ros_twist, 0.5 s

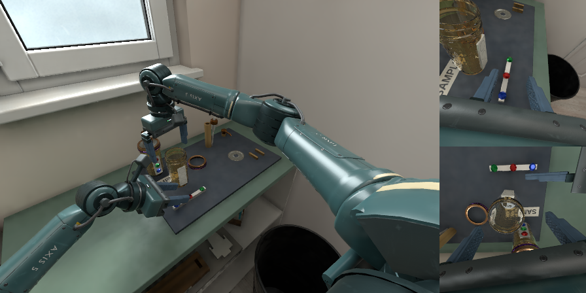R 582 -153 156, 0 0 -100, -37 93 0, 110. L 473 -130 78, 16 -81 -57, -98 -19 0, 50. Base. Head -31 36. Camera 105 -45 501, 69 -42 -59, -51 -86 0

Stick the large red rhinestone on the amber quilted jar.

right_twist: {linear: {x: 0.000, y: 0.000, z: 0.000}, angular: {x: 0.00, y: 0.00, z: 0.00}}
right_gripper: {position: 0.110}
left_twist: {linear: {x: 0.006, y: -0.013, z: -0.026}, angular: {x: 0.02, y: 0.01, z: -0.01}}
left_gripper: {position: 0.050}
cmd_vel: {linear: {x: 0.000, y: 0.000}, angular: {z: 0.000}}
head: {pan: 0.00, tilt: 0.00}
